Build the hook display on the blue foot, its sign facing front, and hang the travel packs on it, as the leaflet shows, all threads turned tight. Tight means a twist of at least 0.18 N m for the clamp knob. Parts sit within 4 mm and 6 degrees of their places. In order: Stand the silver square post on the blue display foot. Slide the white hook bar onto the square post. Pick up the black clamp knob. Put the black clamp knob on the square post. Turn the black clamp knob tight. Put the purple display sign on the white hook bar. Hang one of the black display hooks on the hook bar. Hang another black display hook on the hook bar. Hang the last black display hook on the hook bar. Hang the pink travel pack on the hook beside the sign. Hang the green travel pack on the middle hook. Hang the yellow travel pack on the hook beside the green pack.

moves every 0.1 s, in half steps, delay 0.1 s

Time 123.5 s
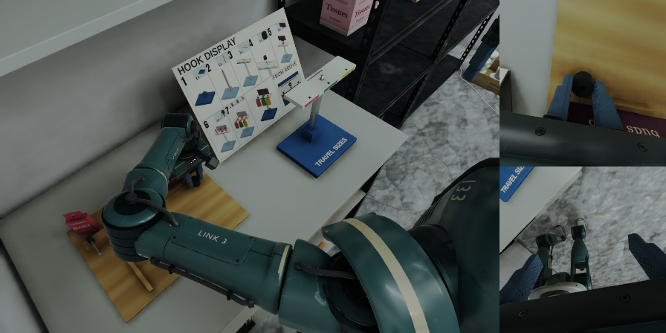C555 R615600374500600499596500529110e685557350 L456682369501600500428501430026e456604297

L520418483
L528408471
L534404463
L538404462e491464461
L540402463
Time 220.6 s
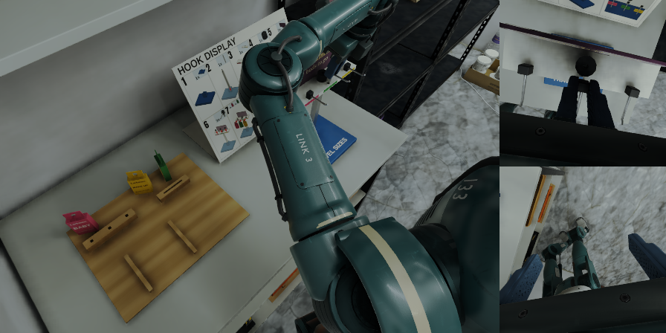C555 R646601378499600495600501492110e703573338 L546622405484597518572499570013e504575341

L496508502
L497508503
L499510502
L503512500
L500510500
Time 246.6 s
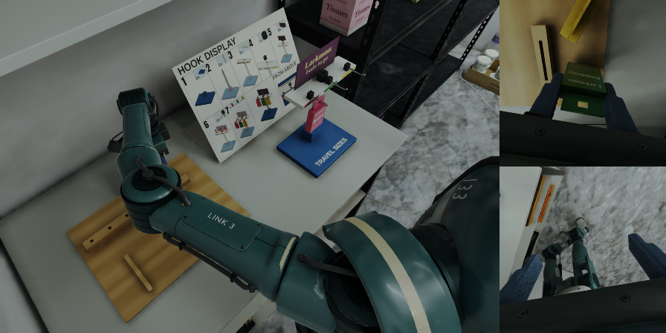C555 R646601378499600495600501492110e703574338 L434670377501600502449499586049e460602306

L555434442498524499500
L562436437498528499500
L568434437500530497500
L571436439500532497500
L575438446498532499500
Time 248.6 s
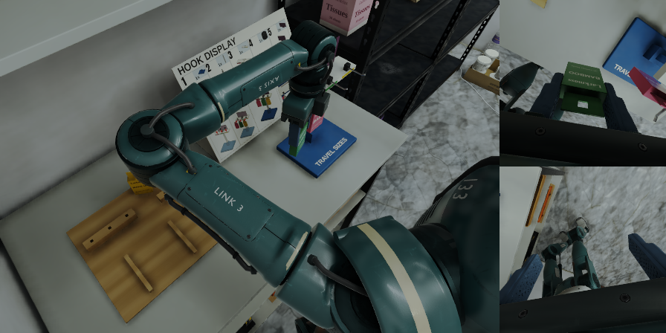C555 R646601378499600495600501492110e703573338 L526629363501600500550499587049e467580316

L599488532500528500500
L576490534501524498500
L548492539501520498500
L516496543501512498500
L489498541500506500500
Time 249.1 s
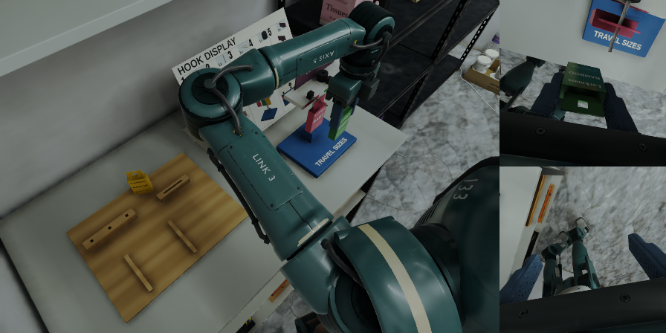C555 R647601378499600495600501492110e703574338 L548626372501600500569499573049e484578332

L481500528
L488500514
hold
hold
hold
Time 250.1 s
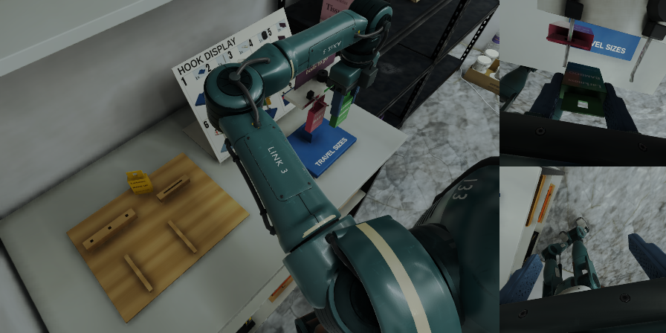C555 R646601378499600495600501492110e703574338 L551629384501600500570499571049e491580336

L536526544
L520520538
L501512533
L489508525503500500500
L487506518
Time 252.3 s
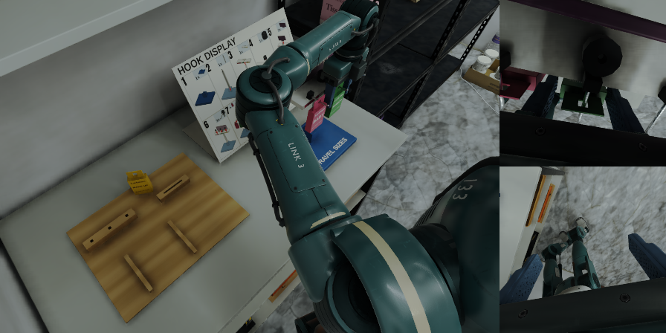C555 R646601378499600495600501492110e703574338 L551637400501600501570499571060e502585342

L521438479499494502500
L514426483499484502500
L504416490500472500500
L489416491500464500500
L479424487500462500500
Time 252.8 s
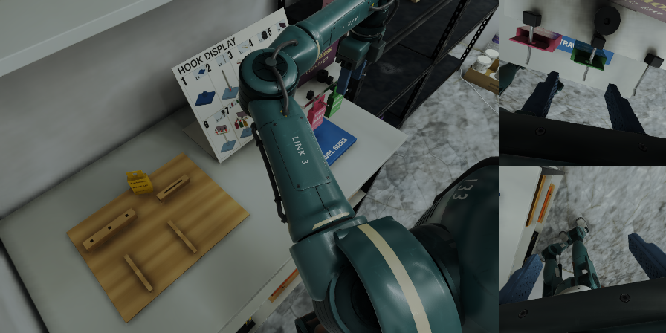C555 R647601378499600495600501492110e703574338 L554620395500600501562499578060e503576341

L470438482498460499500
L461454477498460499500e467470477
L454472471500462500500
L443486464500462500500
L435504459500460500500
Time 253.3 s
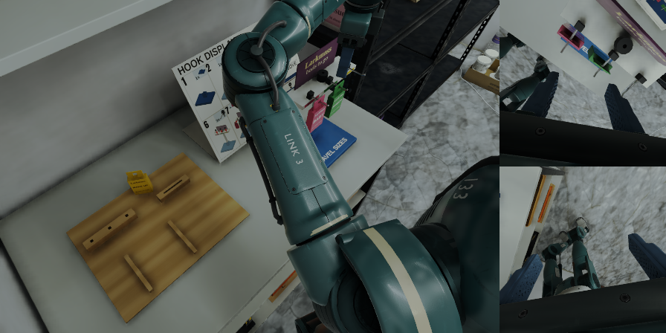C555 R646601378499600495600501492110e703573338 L546605390500600501531499595060e497568335

L424518456498460499500
L418528451498462499500
L412538445497460500500
L412542445499460502500
L412542445500460500500
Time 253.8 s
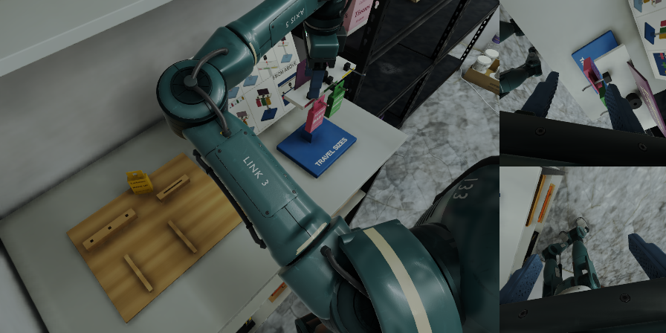C555 R646601378499600495600501492110e703573338 L527610378501600501496499600060e477571323

L412540445500462500500e433522424
L411542444497462500500e439522418
L412540445497462500500e447526420
L412540445498460499500e453530417
L411542444500460500500e458530414
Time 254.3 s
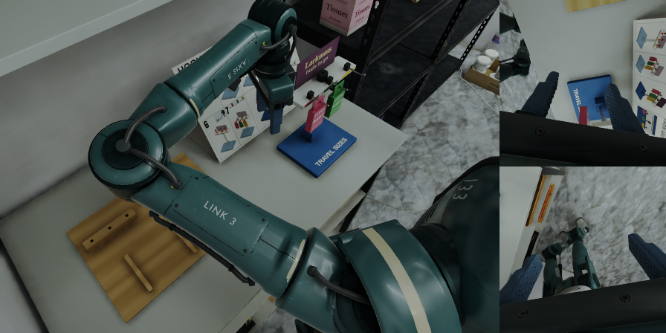C555 R646601378499600495600501492110e703574338 L504621364501600500461500592060e460578303

L414542444500460500500
L412542445499460502500
L412542445499460502500
L411540447500462500500
L413540451498462499500
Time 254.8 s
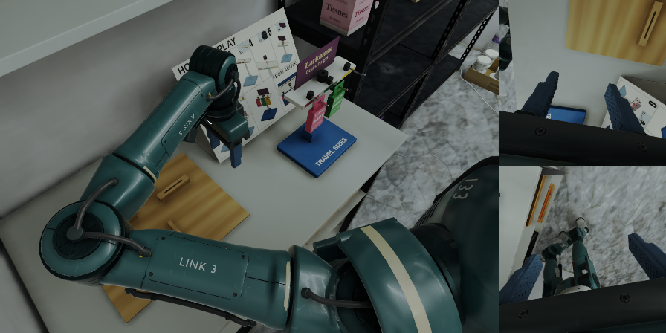C555 R646601378499600495600501492110e703573338 L481632349501600501431500572060e451586280

L413538460497462500500
L414534471499460502500
L414530484500460500500
L416524496500462500500
L417520510499462502500
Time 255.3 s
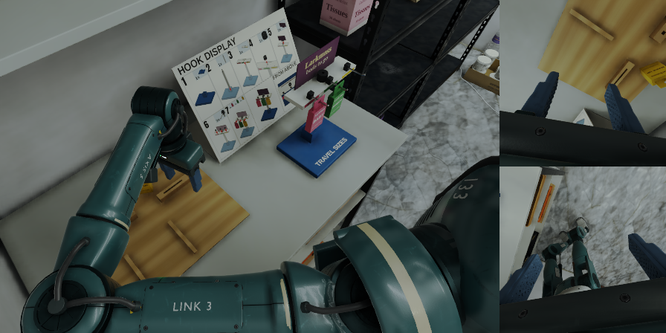C555 R646601378499600495600501492110e703573338 L458641340502600501410501543060e450592265

L417518526500460503500
L418514540502460501500
L420508553502460501500e503486561
L421506564502462501500
L424502572500462503500
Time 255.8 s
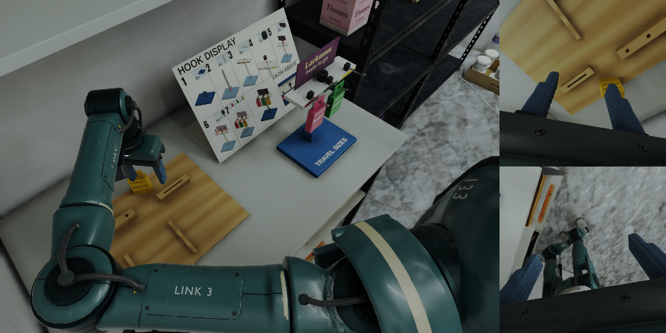C555 R646601378499600495600501492110e703574338 L436646347502600501400502509060e450591273

L431516570499466502500
L448534558502474501500
L465548538502482501500
L483550520
L493538508
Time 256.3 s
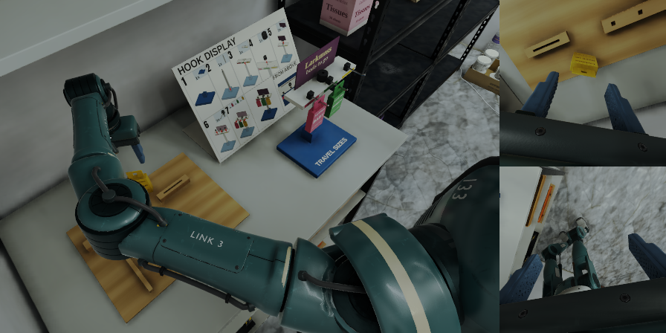C555 R646601378499600495600501492110e703574338 L421652362502600501402502482060e454592295

L497518503502500501500
hold
hold
hold
L502516501500500500510
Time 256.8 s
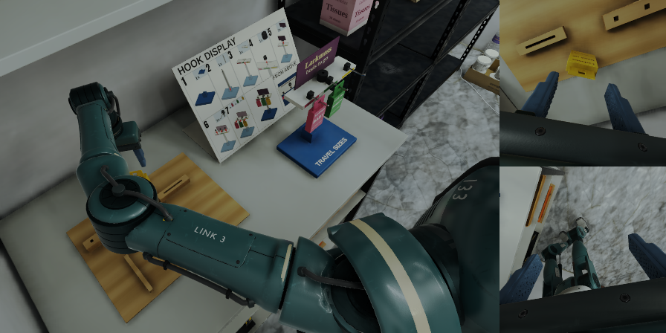C555 R646601378499600495600501492110e703574338 L420657363501600502402501481060e455594297

L503534500
L502548501
L502550501500500503500
L502554501
L502554501
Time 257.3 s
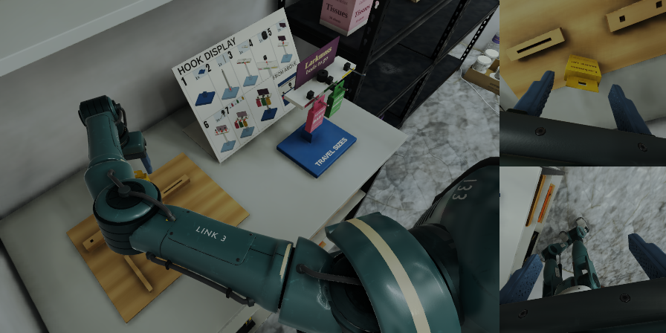C555 R646601378499600495600501492110e703574338 L420667363500600502402500481070e456598298

L500546503
L500534500
L500518500
L500506500
hold
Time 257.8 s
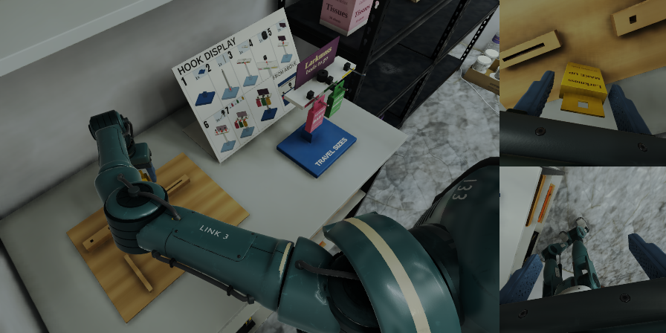C555 R646601378499600495600501492110e703574338 L420676364500600502402500481070e457602300

hold
L500500500500500500497
hold
L500500500500500500497
hold
L500500500500500500497
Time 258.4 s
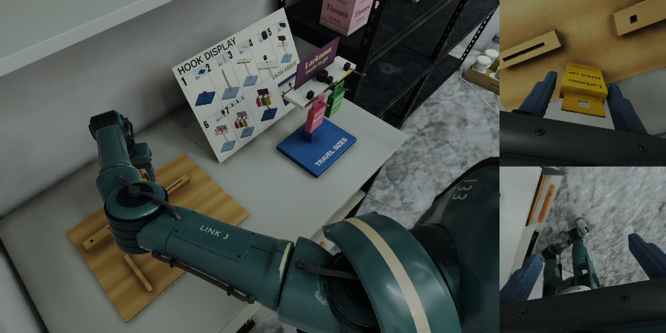C555 R646601378499600495600501492110e703574338 L420676364500600502402500481064e457603300

hold
L500500500500500500497
hold
L500500500500500500497
hold
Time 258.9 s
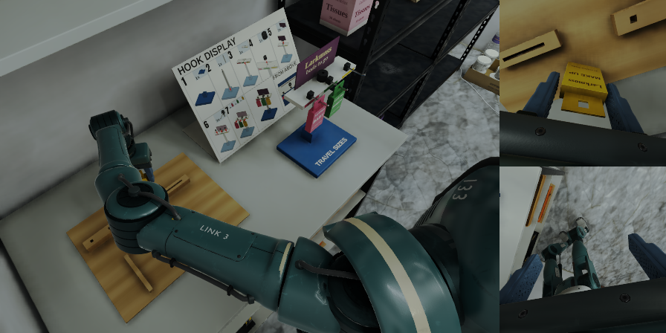C555 R646601378499600495600501492110e703574338 L420676364500600502402500481055e457603300

L500500500500500500497
hold
L500500500500500500497
hold
L500500500500500500497
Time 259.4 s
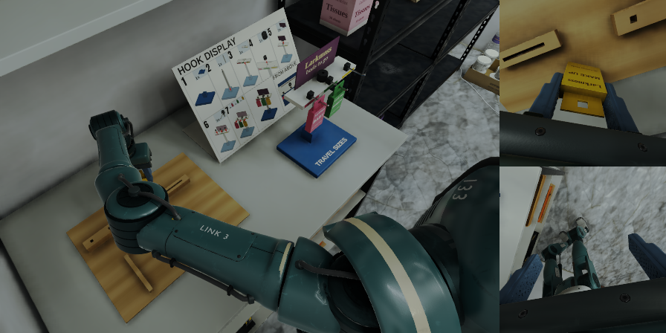C555 R646601378499600495600501492110e703574338 L420676364500600502402500481049e457603300

hold
L501488498500500500497
L503468500500502500500
L517454502500506500500
L538452501501514498497
L565460498498524499500
L586468498498532499500
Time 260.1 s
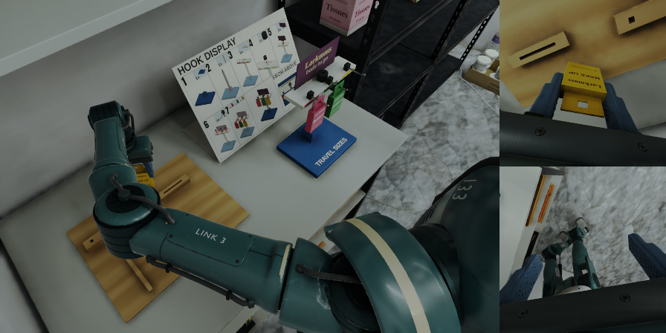C555 R646601378499600495600501492110e703574338 L424668364500600502401500486049e455599296

Re500498500 L601472500500538500500e491478471
L605474501500540500500e494480476
L606474499498540499500e497482485
L606476499498538499500
L606474499500538497500
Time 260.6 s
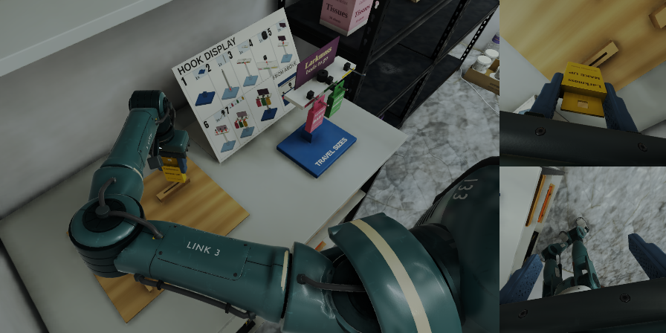C555 R646601378499600495600501492110e703574338 L449661364500600502402500518049e453593289

L608472501500540497500
L603474499498540499500
L605474501500540500500
L605474501500538500500
L605474501498538499500e514482539
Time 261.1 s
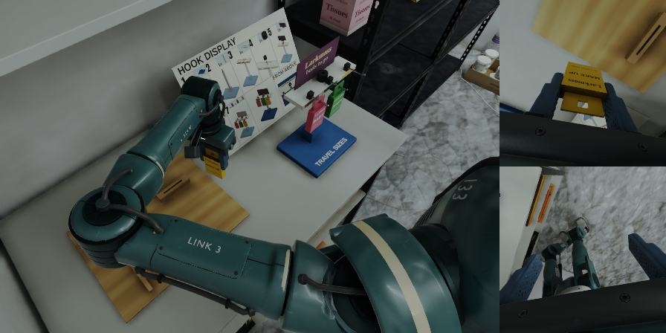C555 R646601378499600495600501492110e703574338 L476654363500600501414500551049e453591292

L606474499498540499500
L605474498498540499500
L603474499500538497500
L605472501501538498500
L605474501500540500500
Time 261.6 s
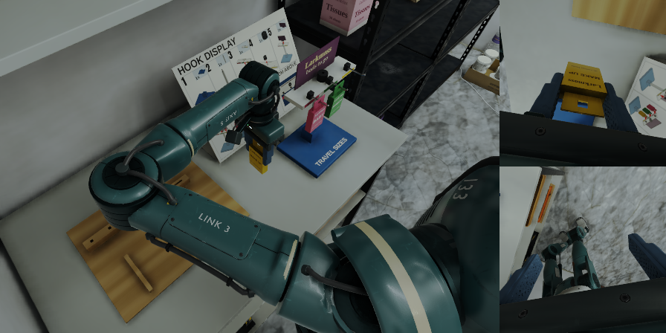C555 R646601378499600495600501492110e703573338 L504647363501600501437500578049e458587303

L606474499500540500500e541480562
L603474499500538500500e547476562
L605472501500538500500e556474564
L603474499498538499500
L603474499500538497500
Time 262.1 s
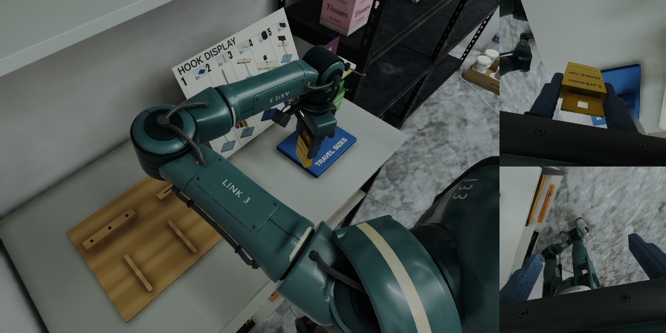C555 R646601378499600495600501492110e703573338 L531640363500600501468500595049e470582320

L603474499501540498500
L605474498500540500500
L602474501500538500500
L598474503500538500500
L588476508501538498500
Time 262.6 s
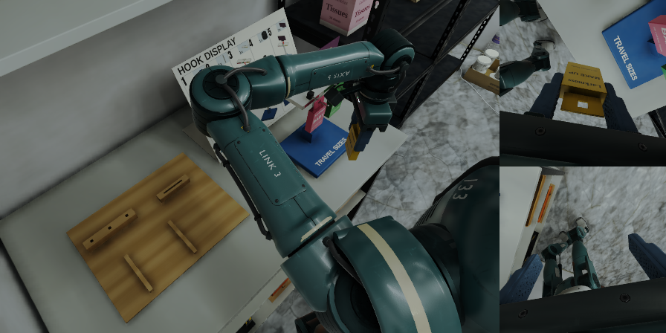C555 R646601378499600495600501492110e703573338 L558633363500600500503500600049e488578334

L573478513501538498500
L557480520501540498500
L540484527500540500500
L522486535500538500500
L502490544500538500500
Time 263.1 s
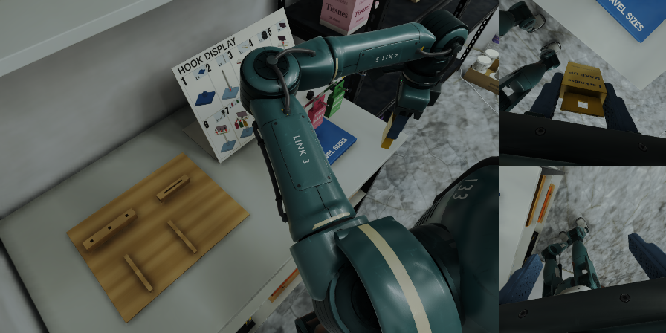C555 R646601378499600495600501492110e703573338 L576628367501600500538500593049e505577341

L477492554501538498500
L456496563501538498500
L443498567500532500500
L438500566500524500500
L442500558500514500500
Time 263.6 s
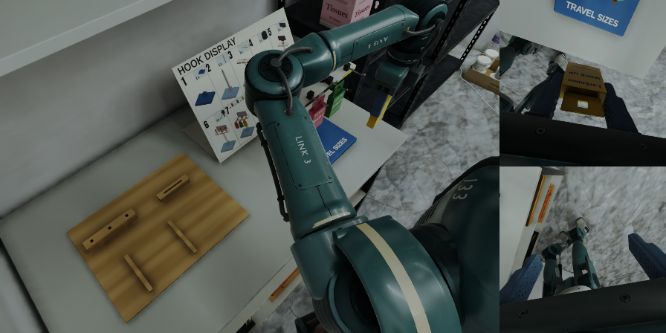C555 R646601378499600495600501492110e703573338 L569626381501600500566500575049e505579342

L454500545502508501500
L471500528
hold
L497502503
hold
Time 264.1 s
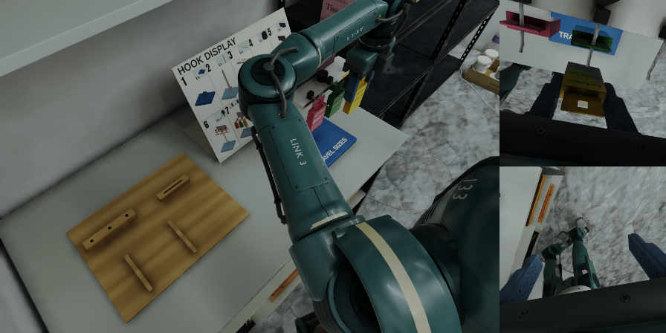C555 R646601378499600495600501492110e703573338 L559626391501600500571499570049e503580342

L500500500
L508504507
L518510518
L529520530
L537524540
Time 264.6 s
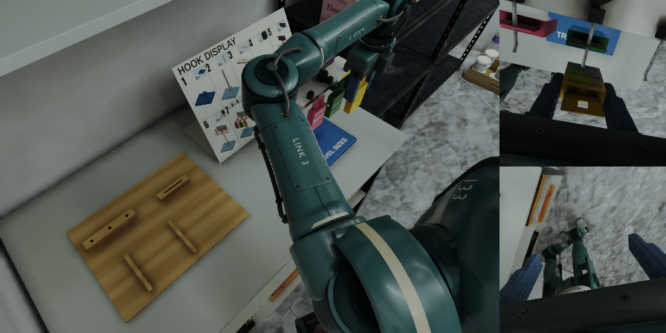C555 R646601378499600495600501492110e703573338 L561627393501600500571499570049e505581343

L540526542
L540528545
L529524540
L511516536
L496508529
